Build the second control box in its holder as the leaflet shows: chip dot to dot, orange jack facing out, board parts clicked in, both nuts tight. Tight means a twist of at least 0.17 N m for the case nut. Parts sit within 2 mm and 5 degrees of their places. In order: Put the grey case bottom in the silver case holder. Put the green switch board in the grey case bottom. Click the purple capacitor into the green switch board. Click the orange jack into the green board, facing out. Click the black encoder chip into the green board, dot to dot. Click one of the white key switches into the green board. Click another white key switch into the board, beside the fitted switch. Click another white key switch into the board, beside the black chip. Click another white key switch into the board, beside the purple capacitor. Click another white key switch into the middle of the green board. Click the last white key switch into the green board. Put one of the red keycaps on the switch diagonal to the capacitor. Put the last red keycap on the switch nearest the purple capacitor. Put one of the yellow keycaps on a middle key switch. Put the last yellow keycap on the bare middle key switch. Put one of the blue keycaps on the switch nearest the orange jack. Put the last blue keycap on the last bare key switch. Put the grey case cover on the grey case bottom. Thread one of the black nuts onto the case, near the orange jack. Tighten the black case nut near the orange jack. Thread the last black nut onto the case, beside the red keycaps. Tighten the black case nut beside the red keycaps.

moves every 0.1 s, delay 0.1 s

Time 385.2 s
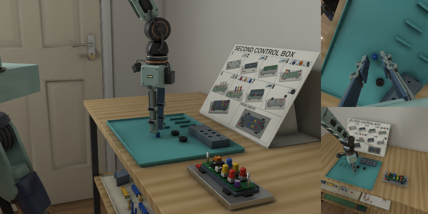C514 R497576494500600500540500592030e448434480

R500504500
R500502500
hold
R500500500500500500470
hold
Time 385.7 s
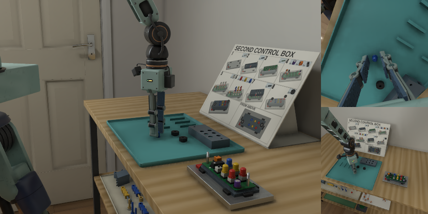C514 R497578494500600500540500592030e449435480

hold
hold
hold
hold
R500499500
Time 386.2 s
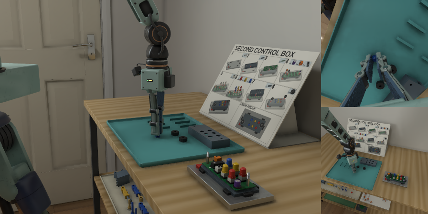C514 R497578494500600500540500592011e449435480

R501493498
R503487494
R507483483
R511482472
R516483463
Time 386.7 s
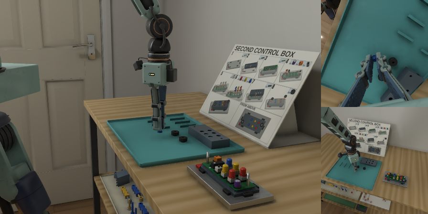C514 R499572489500600500540500592011e447432477

R519484457
R521486454
R521488453
R520490453
R520491453
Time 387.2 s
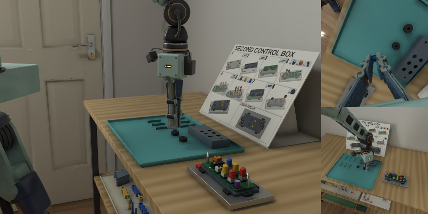C514 R510564465500600500540500592011e449430464

R521492454
R521494454
R521495453
R521496452
R520499455
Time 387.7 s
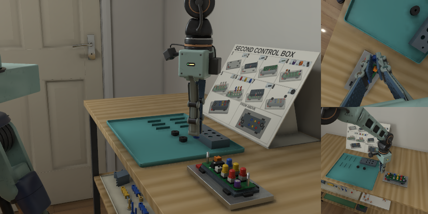C514 R522560440499600500540500592011e453435451

R519501459
R515503467
R512506473
R507509485
R503510493
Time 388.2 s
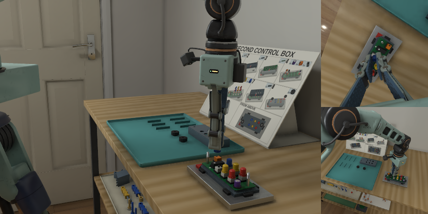C514 R531562421499600500540500592011e459444440

R501506498
hold
R500500500
hold
R500501501
R500505500
R500508500
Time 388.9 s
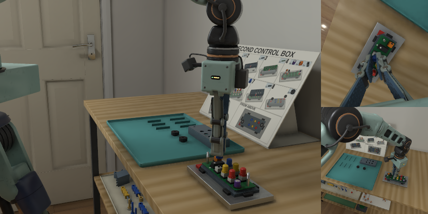C514 R532564421500600500540500592011e460446439

R500509500
R500507500
R500506500
R500504500
R500503500
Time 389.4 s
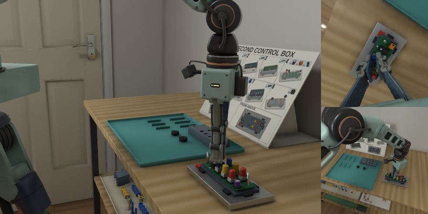C514 R532568421500600500540500592011e461448439

R500503500
R500503500
R500503500
hold
hold
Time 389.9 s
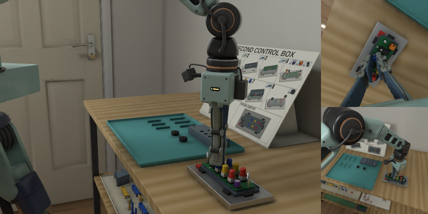C514 R532570421500600500540500592011e462449439

R500501500
R500500500500500500510
R500500500500500500507
hold
hold
R500499500
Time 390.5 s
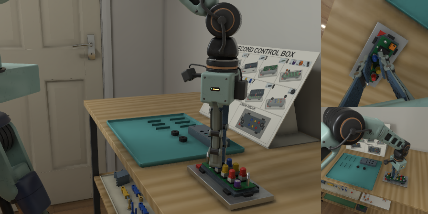C514 R531570421500600500540500592021e462449439

R500493500500501500500
R500486502500503500540
R501483513500509500540
R502484525500514500540
R503488538500516501540
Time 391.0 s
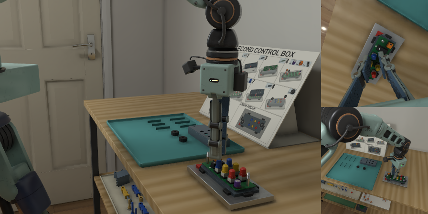C514 R532565423500600500546500589028e460446441

R503492549500516501538
R504496553499514500500
R505498556500513500500
R504501553500512500500
R504504553500512500500
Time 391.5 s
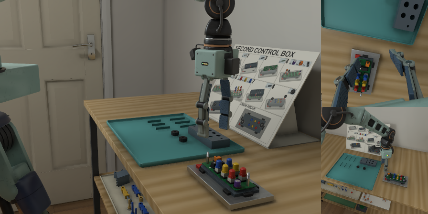C514 R533561449500600500569500572079e460443457

R504506554500512500500
R504507552500512500500
R504509550501513500500
R503511544501513500500
R503513534500513500500
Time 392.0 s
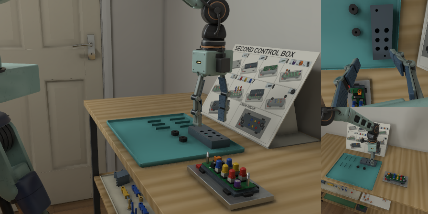C514 R534564477499600500584501554078e460447473

R502513523500513500500
R501512512501509499500
R501510504501505499500
R500506500500502500500
hold
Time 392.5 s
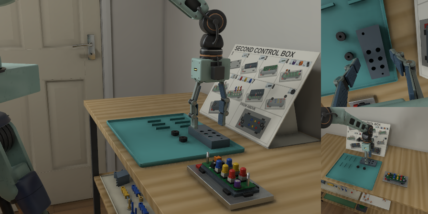C514 R535571488500600500593500537079e461453480

hold
R500506500
R500512500
R500513500
R500510500
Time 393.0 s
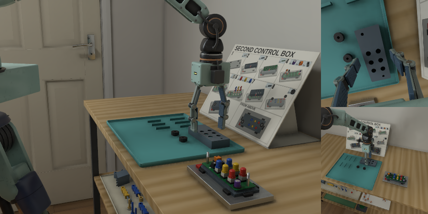C514 R535574488499600500593501537078e462455481

R500507500
R500505500
hold
hold
R500500500500500500460
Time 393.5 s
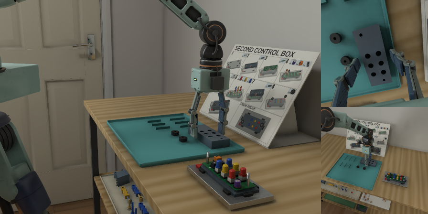C514 R535577488499600500593501537079e463457481

R500500500500500500460
R500500500500500500460
R500500500500500500460
R500500500500500500460
R500500500500500500490
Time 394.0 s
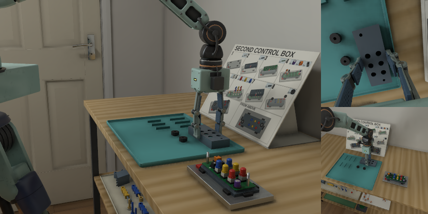C514 R535577488499600500593501537057e463457481

R500498500500500500490
R500492498500500500490
R500486493
R500482482
R500481471
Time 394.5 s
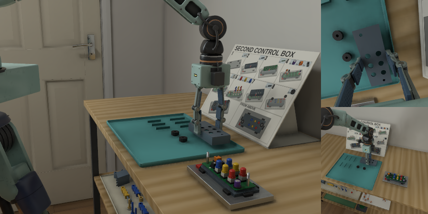C514 R535573486500600500593500537057e462455480

R500480460
R499482453
R499485450
R500487449
R500489449
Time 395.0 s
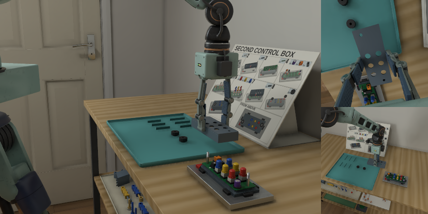C514 R535564462500600500593500537057e461447469

R500490448
R500493448
R500495449
R500497451
R500499456
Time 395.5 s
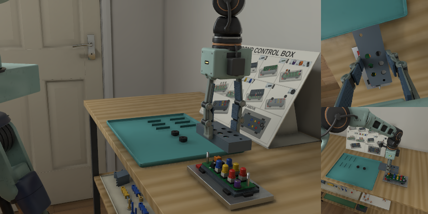C514 R536559434499600500593501537057e462446454

R500503463
R499506471
R500509483
R500510493
R500507498
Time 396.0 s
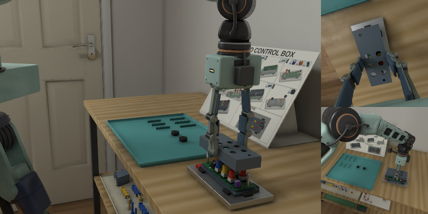C514 R536562419499600500593501537057e463450444

hold
hold
hold
R501505500
R501511500
R500513500
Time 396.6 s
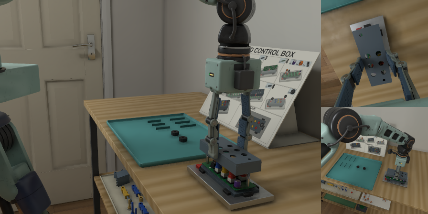C514 R536564418499600500593501537057e464452444

R500511500
R500508500
R501505500
R500503501
hold
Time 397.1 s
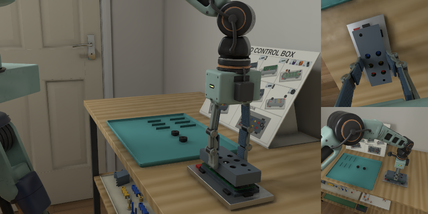C514 R537569418499600500593501537057e465455443

R499501501
R499501500
R500501499
R500501499
R500502500
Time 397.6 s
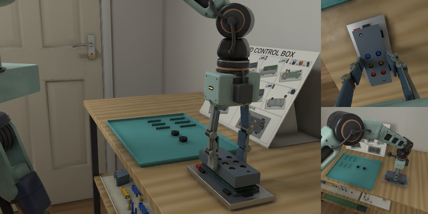C514 R536570418499600500593501537057e465455444

R500502500
hold
R500501500
hold
hold
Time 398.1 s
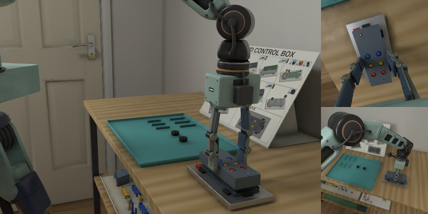C514 R536571418499600500593501537057e466455443

R500501500
R500503500
R501504500
R501503500
R500502500
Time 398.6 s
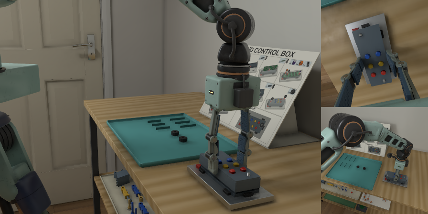C514 R537573418499600500593501537057e466456443

R500501501
R499501501
R499501500
R500501499
hold
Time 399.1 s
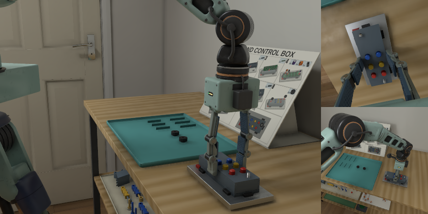C514 R536573419499600500593501537057e466456443

R500501500
hold
hold
hold
R500500500500500500511
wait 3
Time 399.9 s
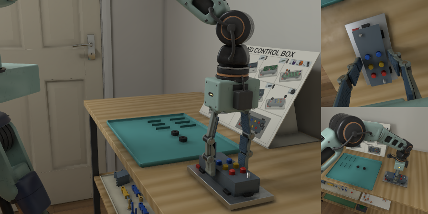C514 R536573418499600500593501537068e466457443

R501499500
R500492500
R500484500500499500500
R499480501500496500500
R499482503500491500474
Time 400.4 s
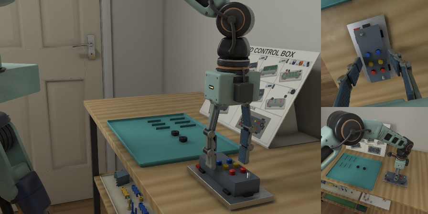C514 R536569418500600500593500538068e465454443

R498485509500486500500
R495488516500483500500
R493491524500482500500
R492493530500481500500
R490495536500481501500
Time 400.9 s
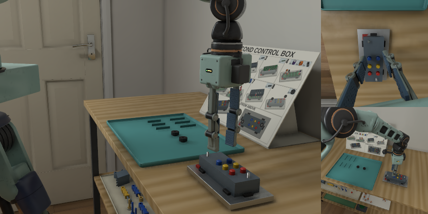C514 R534562427500600500578500563042e461447446

R489497539500482501500
R488499543500481500500
R488501545500481500500
R487503546500481501500
R487504546500482501500
